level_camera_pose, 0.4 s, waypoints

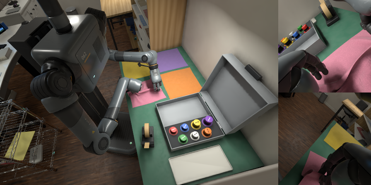R -146 796 587, 0 100 0, -25 0 97, 0, tips 18 46 120, 25 60 125, 6 55 123, -14 43 56. L 9 804 632, 0 100 -1, -25 1 97, 55, tips 17 -11 123, 27 -83 125, 6 -83 125, -13 -40 66. Base. Camera 1599, -11 80 59, 99 13 0
R464699397500600500475500597000t500500500i500500500m500500500r500500500 L502701408500600499475501597055t500500500i500500500m500500500r500500500 B500500500

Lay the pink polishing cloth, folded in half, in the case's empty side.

R463700397500600500475500597000t503523488i499482493m500488493 L502705408500600499475501597056m500499500
